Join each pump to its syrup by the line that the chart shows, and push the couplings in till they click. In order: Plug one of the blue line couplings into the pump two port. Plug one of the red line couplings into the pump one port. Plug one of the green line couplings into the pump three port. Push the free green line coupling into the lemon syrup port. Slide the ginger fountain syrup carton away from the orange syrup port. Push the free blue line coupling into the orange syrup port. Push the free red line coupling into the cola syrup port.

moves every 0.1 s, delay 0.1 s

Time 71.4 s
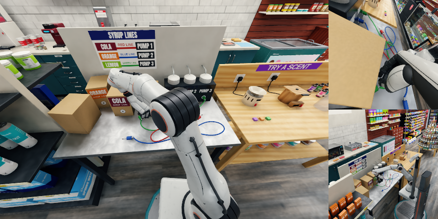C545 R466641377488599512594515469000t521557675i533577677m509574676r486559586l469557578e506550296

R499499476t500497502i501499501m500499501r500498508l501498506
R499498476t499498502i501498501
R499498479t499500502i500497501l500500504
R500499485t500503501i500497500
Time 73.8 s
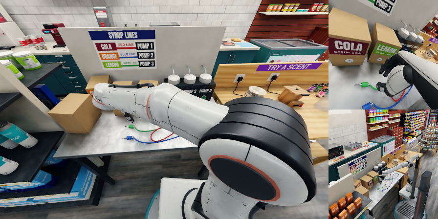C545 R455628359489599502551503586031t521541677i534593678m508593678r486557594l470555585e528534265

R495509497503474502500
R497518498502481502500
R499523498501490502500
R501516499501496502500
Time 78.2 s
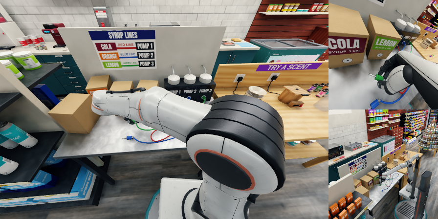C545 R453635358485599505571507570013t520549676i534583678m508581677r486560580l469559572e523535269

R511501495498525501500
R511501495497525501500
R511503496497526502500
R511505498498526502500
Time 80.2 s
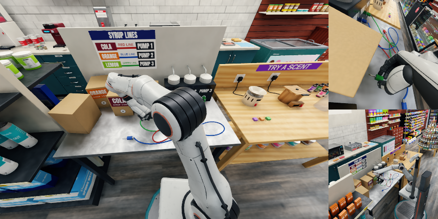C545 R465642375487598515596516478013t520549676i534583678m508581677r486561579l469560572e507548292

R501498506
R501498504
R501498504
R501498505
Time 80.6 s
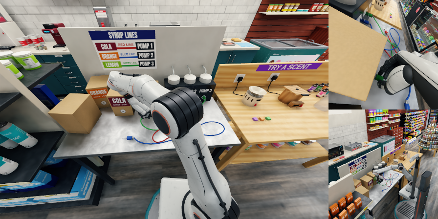C545 R465642379487598515596516478013t520549676i534583678m508581677r486561579l469560572e507549295

R501497505
R501497505
R501498504
R501499504
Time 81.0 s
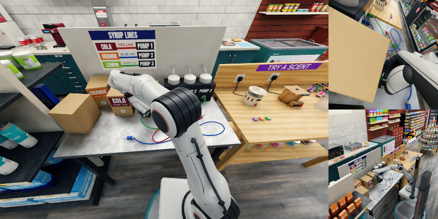C545 R466642381487598515596516478012t520549676i534584678m508581677r486561579l469560572e506550296

R502499504
hold
R501498503
hold
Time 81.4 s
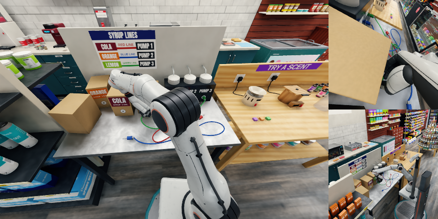C545 R466642382487598515596516478012t520549676i534583678m508581677r486561579l469560572e506551297

hold
R501499499
R501499496
R500499497499501501500
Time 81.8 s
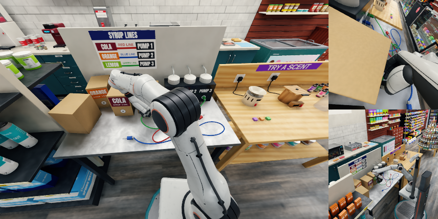C545 R466642381487598515596516478012t520549676i534583678m508581677r486561579l469560572e506550297

R500498499497501501500
R501498501
R501498503
R501499504
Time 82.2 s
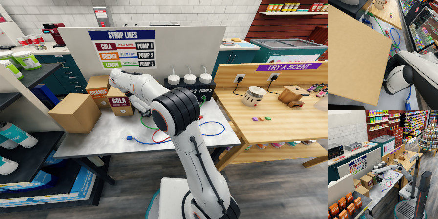C545 R466642381486598512596517476012t520549676i535583678m508581677r486561579l469560572e506551297

R502499505
hold
hold
R501499503
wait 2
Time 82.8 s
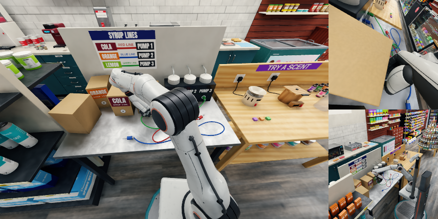C545 R466642382486598512596516476012t520549676i534583678m508581677r486561579l469560572e506552298

R501499500
R501499497
R501501495505499500500
R501502495508498499500
R501501498506498499500
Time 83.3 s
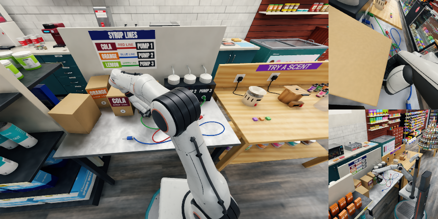C545 R466642381486598515596517477012t520549676i535583678m508581677r486561579l469560572e506550296

R501499502
R502498505
R502499506
hold
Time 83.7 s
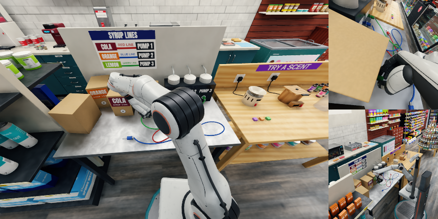C545 R466643381487597520596517480012t520549676i534583678m508581677r486561579l469560572e507549295

R501498504
hold
hold
hold
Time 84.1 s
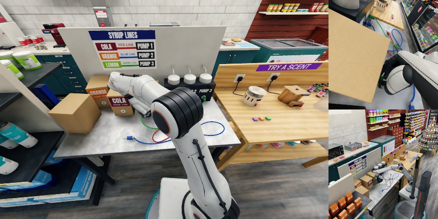C545 R466643382487597520596517480012t520549676i534583678m508581677r486561579l469560572e507549295

R501498504500501500500
R500497506499502501500
R500497506
R500497507500501500500
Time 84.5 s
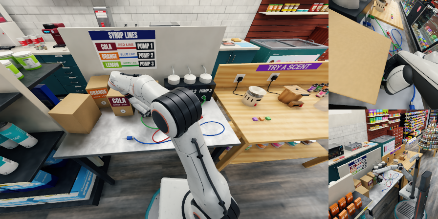C545 R466642383487597519596517478012t520549676i534584678m508581677r486561579l469560572e506550296

R499497508
R499497509
R501498510
R502500510
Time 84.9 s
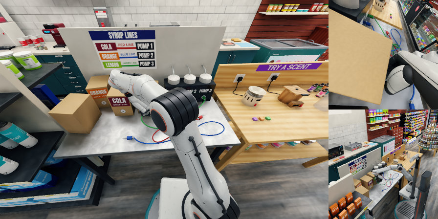C545 R465642384487598517596517476012t519550675i534584678m508582678r486561579l469560572e505552298

R502499510502498500500
R502497509501498500500
R501497508
R500499507501501501500
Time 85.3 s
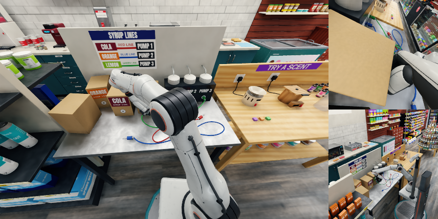C545 R466642386487598518596517478012t519550675i535584678m508582678r486561579l469560572e505552299

R501498508
R501498509
hold
hold
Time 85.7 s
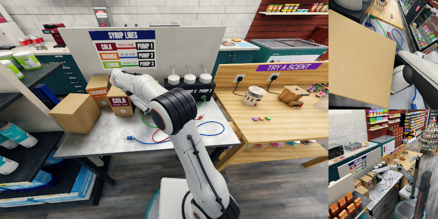C545 R466642387487598517596517476012t518550675i535584678m508583678r486561579l469560572e505553300

R501499505502498500500
R501499501
R502499500501498500500
R502500499
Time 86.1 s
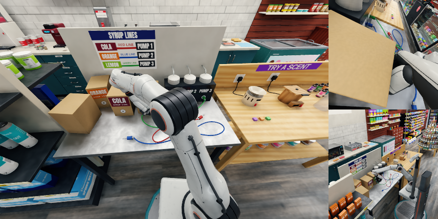C545 R466642386487597518596517478012t519550675i535584678m508582678r486561579l469560572e505552299

hold
hold
R501499499500499500500t505523493l500500501
R501497498t504516495i497492497m500493496r500499502l501499502
R502490493t503502499i499501499m501503499r500497509l502497508
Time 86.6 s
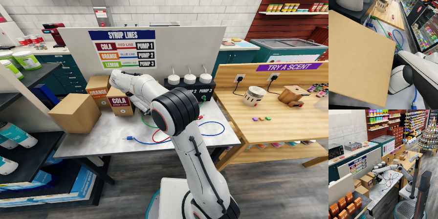C545 R466642386487597518596517479012t519550676i535584678m508582678r486561579l468560572e506551298

R504481485t502492501i500507500m501510500l501498508
R509474474t500489501i500510500m501512501r500498510l500498505
R513472466i500507501m500507502r500499507l500499502
R517472460m500502500r500500503l500500502
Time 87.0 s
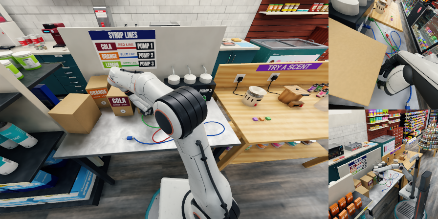C545 R468635380486597519596517480025t522544676i534590678m509591677r486557589l469557580e509547292

R520474456t500499500r500500502l501500502
R520477456l501500502
R518481461l501500502
R515486469l500500502
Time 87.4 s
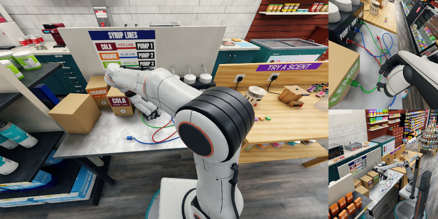C545 R475624362486597520596518480032t521540676i534593678m509593677r486557594l470556582e521537277

R512490477l500499502
R507495488
hold
R501500500
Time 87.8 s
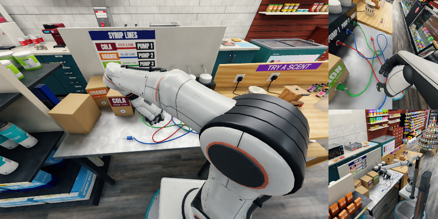C545 R480619352486597519596518480032t521540676i534593678m509593677r486557594l469555585e527535269

hold
hold
B499505500
B497514500
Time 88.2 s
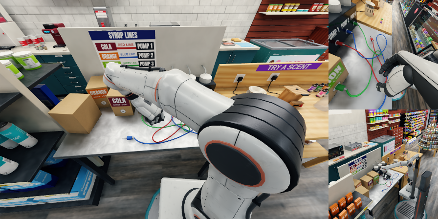C545 R480620352487597518596517480032t521540676i534593678m509593677r486557594l469555585e527535269

B494524500
B492533500
B490541500
B488549500
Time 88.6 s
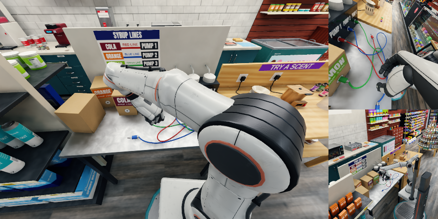C545 R480620352486597518596517480032t521540676i534593678m509593677r486557594l469555585e527535269

B487555500
B486559501
B485564501
B484566500
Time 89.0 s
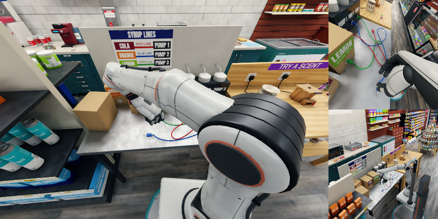C545 R480620352486597518596517480032t521540676i534593678m509593677r486557594l469555585e527535269

B484564500
B484564500
B485561500
B487557500
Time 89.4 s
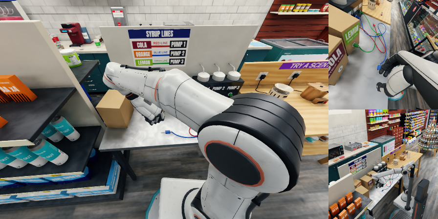C545 R480620352487597518596517479032t521540676i534593678m509593677r486557594l469555585e527535269

B488552501
B489544501
B491537500
B493527500
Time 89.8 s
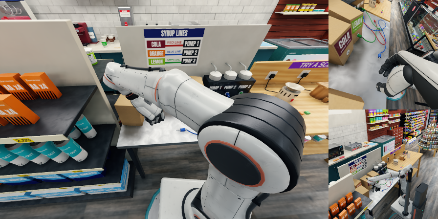C545 R481620352487597518596517479032t521540676i534593678m509593677r486557594l469555585e527535269

B496518500
B498509500
hold
hold
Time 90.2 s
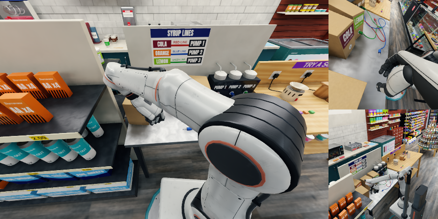C545 R481620352487597518596517479032t521540676i534593678m509593677r486557594l469555585e528535269

hold
hold
Ri500502500
Rt500485503i501521500m500510501r500500503
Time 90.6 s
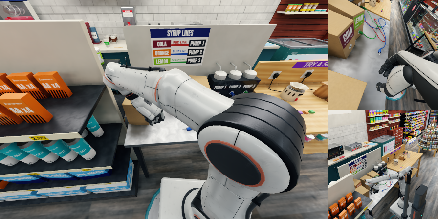C545 R480620352487597518596517479032t521540676i534593678m509593677r486557594l469555585e527535269

Rt495453500i500554493m500534499r498507528l502496510
Rt500427486i499575478m498562490r495547559l497517549
Rt501430473i496562473m497572475r495604552l490573561
Rt500457475i495533480m497555472r498610517l485622517
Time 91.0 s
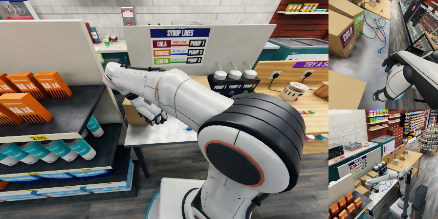C545 R480620352487597518596517479125t519493676i534648671m509630676r484567630l471553605e527535269

Rt501480484i497515488r501571491l487598482
Rr502525490l497543473
Rt502497496r501513493l501509490
hold
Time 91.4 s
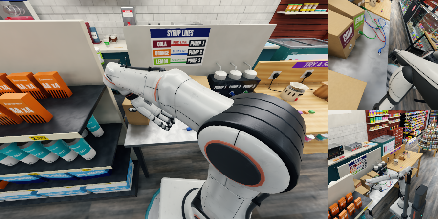C545 R480620352487597518596517480136t521448650i530684648m506685648r482677648l455671626e527535269

R501498500500498500500t500504502i500496505m500496505r500500503l503494506
R500496503500493500500t500510506i500490510m500491510r500490511l503489512
R498493505499486499500t500511511i500487512m500488512r500488512l502493507
R497489508499480499500t500513511i500487512m500488512r500487512l501496504
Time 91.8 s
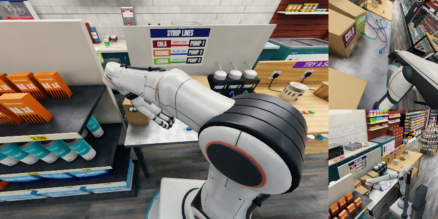C545 R480619353486597518597517485136t521452652i530680653m506681653r483680650l459666631e527535269

R495486510499475499500t500512509i500489510m500489510r500494505
R495486511499473498500t500504503i500500499m500500499r500496503l500501500
R494485511500472498500t500496498i500501499m500500499l500499500
R494484512500471498500t500497498i500498502m500497502r500497502
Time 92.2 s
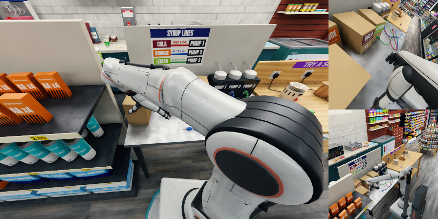C545 R477614357483598509597515520136t521466664i530667665m506668665r483669660l460663634e529534266

R494484512501471498500i500496504m500496504
R494485512501471498500t500502501i500496503m500497503
R495485511501471498500
R495485511502471498500t500501500
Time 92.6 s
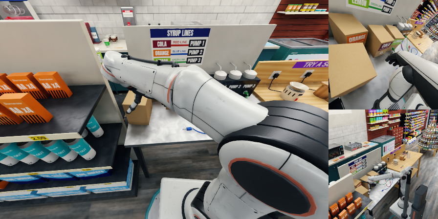C545 R474608362485599501579512560136t522463663i530665666m506666667r483666662l461658638e533533263

R494486511502471499500t500503501
R494487511502471499500t500505503i500496502m500497501
R494488511502472500500t500500499i501500500m500499500
R493490511502471500500t500501500i500501500
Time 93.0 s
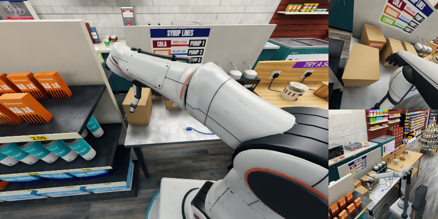C545 R471602367490599495545509589136t521467665i530664667m506665668r483666662l461658638e536533260

R492492511502471500500i500502499
R492493511502472500500m500501500
R492494511502472500500
R492494511502471500500
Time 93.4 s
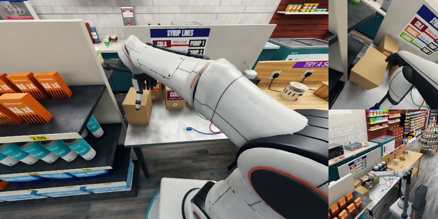C545 R467599372494600492501508600136t521468665i530664667m506665668r483666662l461658638e537533260

R492495510502471500500
R492494510502471501500
R493494510502472502500
R493494511502472502500
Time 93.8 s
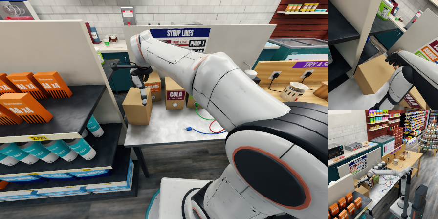C545 R464597377500600493456507590136t521468665i530665667m506665668r483666662l461658638e535533264

R493494510501472501500
R492494510501471501500
R493495510502472502500
R493496510501472502500
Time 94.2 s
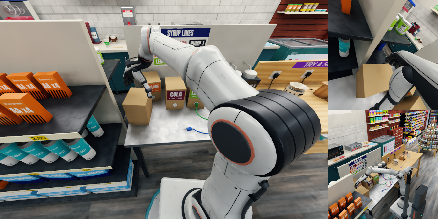C545 R460594381503600495422505562136t521468665i530665667m506665668r483666662l461658638e531535274

R493497510501472502500
R493501510500473502500
R495506508500477502500
R497515505500485502500
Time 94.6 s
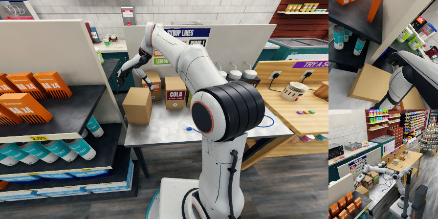C545 R457594386502600499403502523136t521468665i530665667m506665668r483666662l461658638e527540289

R499517501499492501500
R500511499
hold
hold
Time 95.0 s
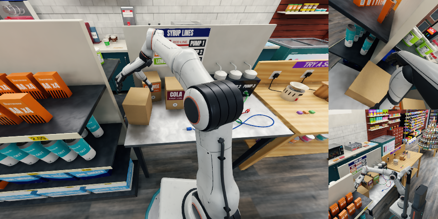C545 R455600388501600499400501507136t521468665i530665667m506665668r483666662l461658638e525543295

hold
R501509498t500502502i500496503m500496503r500497503l499487509
R501520497t500504504i500495504m500495504r500496504l499486509
R501526498t500504503i500495504m500495504r500495504
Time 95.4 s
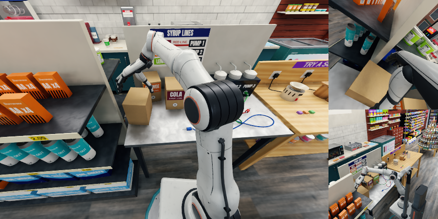C545 R455603388501600499400501508136t521469666i530663668m506663669r483665664l461650644e525543294

R501526499t500504502i500494503m500494503r500494504
R502524499t500503502i500493504m500494504r500494504l500502499
R501518498t500502501m500495503r500494503
R501509498t500503502i500496503m500495503r500494503l500505497
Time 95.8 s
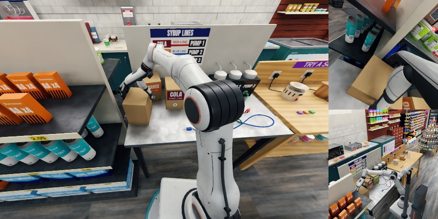C545 R456614387501600498400501508136t521474670i530655673m506656674r483657669l460645646e525543294

Rt500505503i500495503m500494503r500494503
Rt500505503i500497501m500495502
R502498499t500505503i500498500m500495501r499496501
R502497499t500505503m500495500r499496501
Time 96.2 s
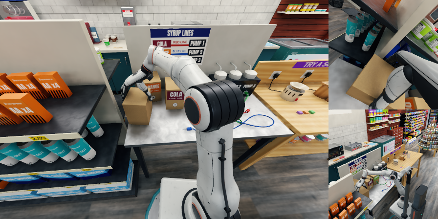C545 R455616387501600499400501508136t521479673i530653675m506649678r483650672l460649644e525543294

Rt501500500m500494500r500495500
R501497499m500494500r500494500
R500498499t501514505i500497501m500498501r500497500
R500497499
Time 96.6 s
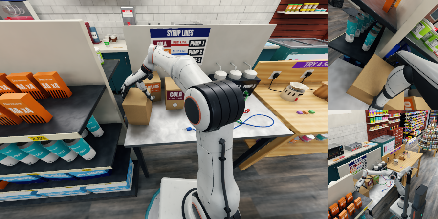C545 R456615387501600499400501508136t522476671i530653675m506645677r482645672l460650644e525543294

R500497498t499514505
R499498496500497501500m500497500
R498498493500494501500t499509503i500497501r500497501
R497499491500492501500
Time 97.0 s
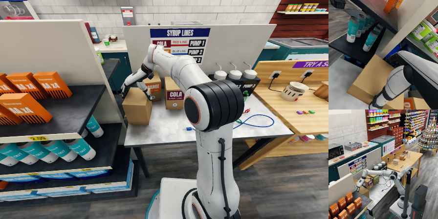C545 R456614387501600499400501504136t521481674i530652675m506646678r482645672l460650644e525543294

R497499490500491500500
R496499490500491500500
R496500490500491500500t503512504i501499501
R495500489500491500500
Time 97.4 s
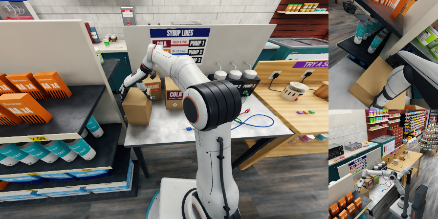C545 R455614384501600500400500492136t519477672i529651675m506644678r482643673l460650644e524544295

R495500489499491500500
R495500488499491500500
R494500488499491499500
R494500487499491499500
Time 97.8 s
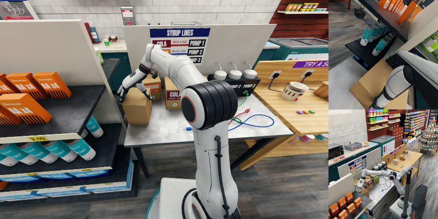C545 R454614381500600500402500479136t520474671i529654674m506643678r482643673l460650644e523544296

R494501488500491500500
R494500488500491500500t501520507i502496501
R494500488499492499500t500523507
Rt500526508m500499500
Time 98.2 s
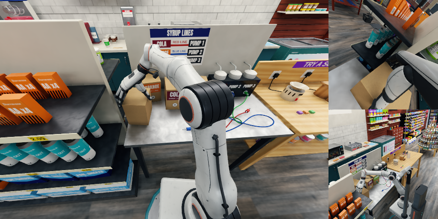C545 R453614378500600500405500468136t521469669i528655674m506643678r482643673l460650644e522545297

Rt500523508i502493502
R495501494500498499500
Rt500524508i502493503
Rt500520507i502496502
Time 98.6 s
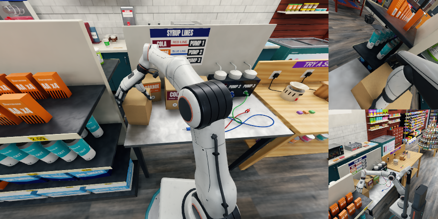C545 R453614377501600499406500466136t522469669i528653674m506643678r482643673l460650644e522546298

R498500497500501500500t500507503i501499501
R500499500500504499500t500499500i500500499m500501500r500501500
R500498501500507499500i500501499m500502500r500502500l500502499
R501497502501510499500t500497498i499502498m500503500r500503500l500503498
